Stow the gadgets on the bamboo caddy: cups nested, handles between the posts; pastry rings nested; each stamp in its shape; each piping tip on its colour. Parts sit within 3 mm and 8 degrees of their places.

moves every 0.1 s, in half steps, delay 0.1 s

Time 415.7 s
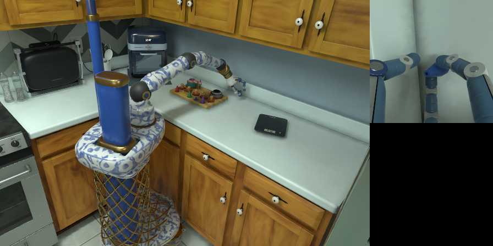C529 R605684687565576503424565496025t500474646i515508647m484509647e511616629

R405456475500518503500
R396464473500520503500
R394470472499520502500
R394474472499522502500
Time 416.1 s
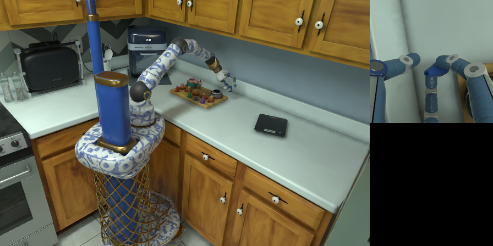C529 R585675681565576496424565507025t500474646i515508647m484509647e498596627

R392482471499522502500
R392492471499522502500
R390498471499522502500
R390502471498522503500
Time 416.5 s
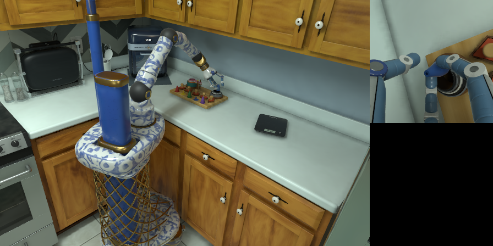C529 R563672675564576487426565518025t500474646i515508647m484509647e484584626

R391506472498522503500
R396510473499522502500
R409518475499518502500
R425526480499516502500
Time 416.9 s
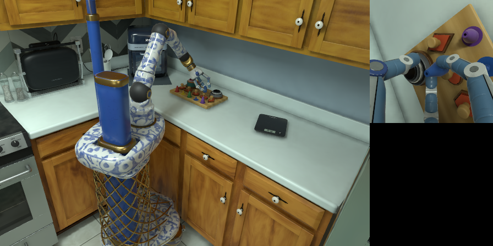C529 R541673669561576478429564528025t500474646i515508647m484509647e473578624

R448524487499512502500
R466518492
R479512495499504502500
R488508496
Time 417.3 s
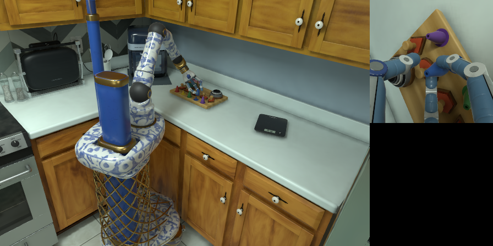C529 R531678666559577474431564533025t500474646i515508647m484509647e469577625

R493504500
R496502499500502500500
hold
hold
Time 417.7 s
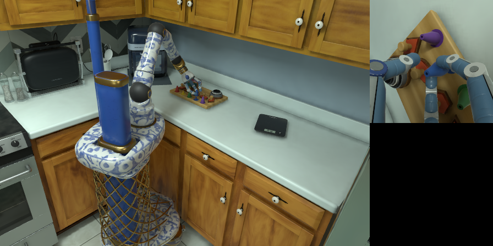C529 R529679666558577473431564534025t500474646i515508647m484509647e468577625

hold
R497506500
R496512499500500497500
R496512499
R498510499
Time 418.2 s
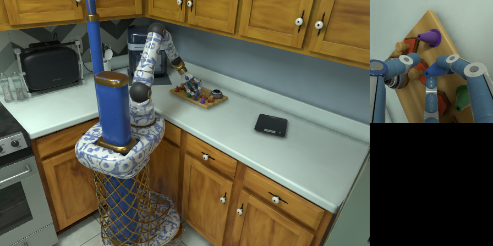C529 R529680666559576473432565533025t500474646i515508647m484509647e468578626

R501510498
R501510498
R500516500
R500524500
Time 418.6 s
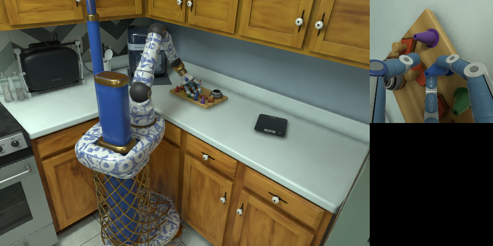C529 R529682666559576473432565534025t500474646i515508647m484509647e468579627

R500520500
R500512500
hold
hold
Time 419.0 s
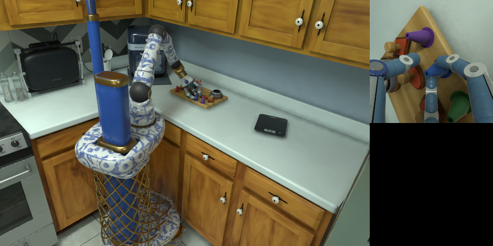C529 R529686666559576472432565534025t500474646i515508647m484509647e468581629

hold
Ri503501500m497501500
hold
Rm498502500
Ri502502500m498502500
Ri502502499m498502499
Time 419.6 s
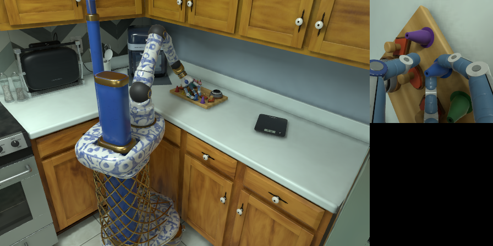C529 R529686666559576473432565534029t500474646i517509647m482510647e468581629

Rm498502499
Ri502502499m498501499
Ri503502500m497502500
Ri504502500m496502500
Ri504502500m496502500
